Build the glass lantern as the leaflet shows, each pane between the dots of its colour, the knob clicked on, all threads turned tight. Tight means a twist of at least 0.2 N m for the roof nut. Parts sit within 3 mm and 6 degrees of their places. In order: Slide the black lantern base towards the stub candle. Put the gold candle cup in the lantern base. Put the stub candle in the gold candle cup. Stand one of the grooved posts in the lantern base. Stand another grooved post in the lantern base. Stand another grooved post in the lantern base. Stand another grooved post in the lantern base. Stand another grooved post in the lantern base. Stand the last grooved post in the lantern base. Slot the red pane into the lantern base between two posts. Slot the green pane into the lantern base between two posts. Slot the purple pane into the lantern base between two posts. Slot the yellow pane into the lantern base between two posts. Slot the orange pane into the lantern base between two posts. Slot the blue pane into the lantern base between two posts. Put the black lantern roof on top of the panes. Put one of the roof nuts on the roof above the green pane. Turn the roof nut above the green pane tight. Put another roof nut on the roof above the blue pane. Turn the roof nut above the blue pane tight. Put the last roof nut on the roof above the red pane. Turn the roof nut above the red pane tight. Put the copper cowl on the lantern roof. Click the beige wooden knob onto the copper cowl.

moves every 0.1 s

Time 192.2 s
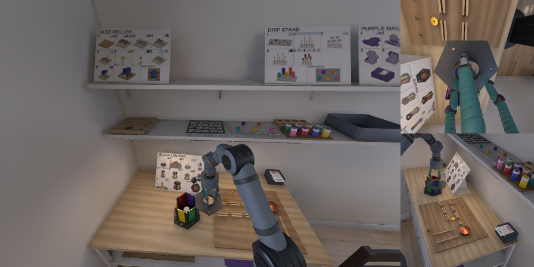C528 R510681384500600500568500427074e532572342

R447494511501493501500
R451495509501493501500
R457495508501493500500
R466497507501495500500
R475500505501496501500
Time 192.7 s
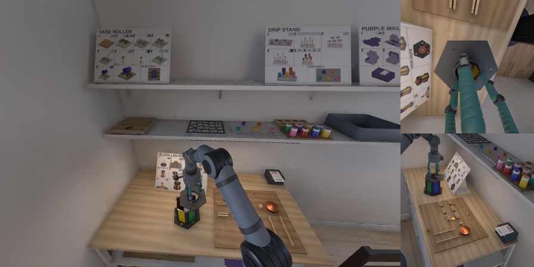C528 R487679388500600501576500435074e515579344

R487504503
R495505501
R499504500
hold
hold
hold
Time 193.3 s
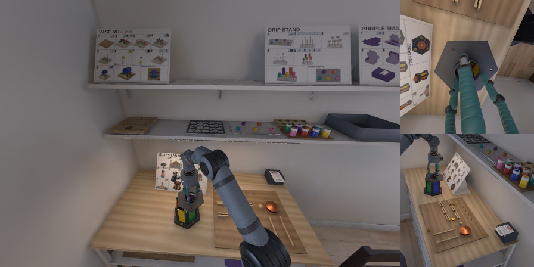C528 R484681389499600501577502436074e513581345

hold
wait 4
R494500499
R487501498499500500500
R483503497
R484504497
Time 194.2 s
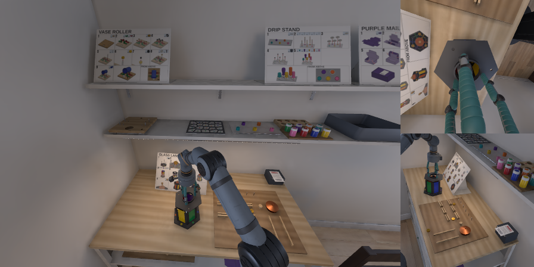C528 R481682388499600500577501436074e509582345

R490504498
R496504499
hold
hold
hold
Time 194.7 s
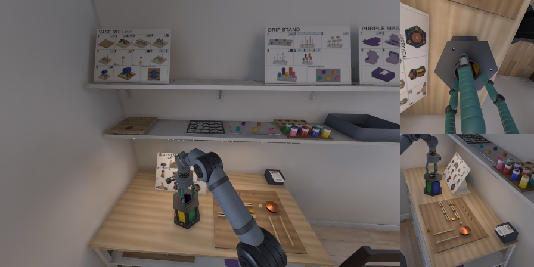C528 R477684388499600500577501436074e507584345

hold
R500501500
R500503500
R500505500
R500505500
R500505500
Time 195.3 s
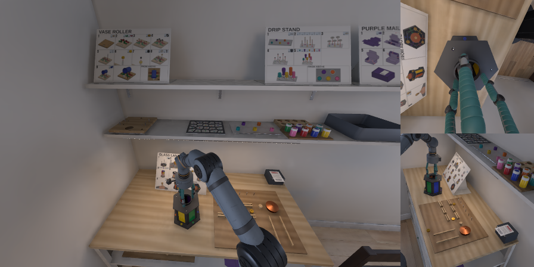C528 R477686388499600500577501436074e507585345

R500504500
R500504499
R500505499
R500505500
R500504500
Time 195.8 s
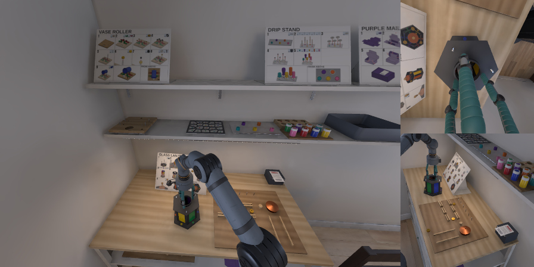C528 R477689388499600500577501436074e507587346

R500502500
R500499500
hold
hold
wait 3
R500500500500500500512
